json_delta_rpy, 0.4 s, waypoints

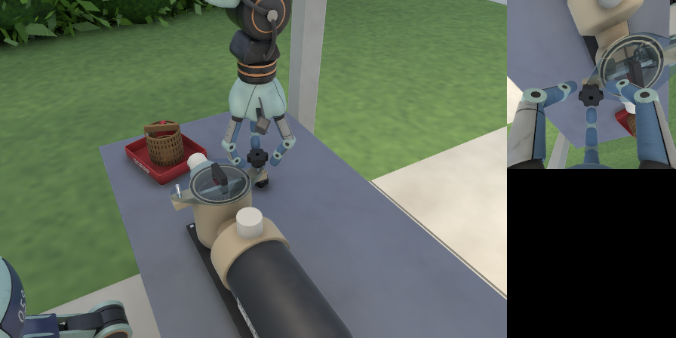R 483 -15 849, -1 0 -100, -61 79 1, 50, tips 0 -33 147, 29 16 147, -29 17 146. Base. Camera 242 -492 1248, 34 70 -63, 89 -45 -2

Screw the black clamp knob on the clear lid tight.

{"arm": {"position": {"x": 0.1, "y": 0.0, "z": 0.1}, "rotation": {"roll": -0.1, "pitch": -0.3, "yaw": -2.3}, "grip": 0.18, "thumb": {"thumb_x": 0.0, "thumb_y": 13.1, "thumb_z": 0.0}, "index": {"index_x": -11.0, "index_y": -6.0, "index_z": 0.0}, "middle": {"middle_x": 10.4, "middle_y": -6.2, "middle_z": 0.2}}, "base": {"forward": 0.0, "left": -0.1, "turn_left": 0.0}}
